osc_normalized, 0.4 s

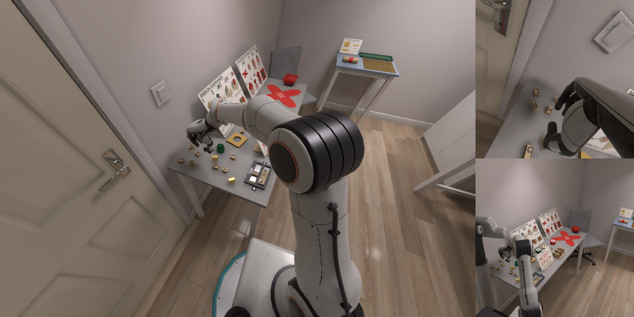R 482 535 124, 0 0 -100, 28 96 0, 18, tips 24 38 155, 24 95 157, 9 61 105, -14 57 94, -30 56 84. Base. Camera 13 185 721, 60 21 -77, 33 -95 0

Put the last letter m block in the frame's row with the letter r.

[0.000, 0.000, 0.000, 0.000, 0.000, 0.000, 0.73, 0.000, 0.000, 0.000, 0.000, 0.000, 0.000, 0.000, 0.000, 0.000, 0.000, 0.000, 0.000, 0.000, 0.000, 0.000, -0.089, 0.178, -0.060]
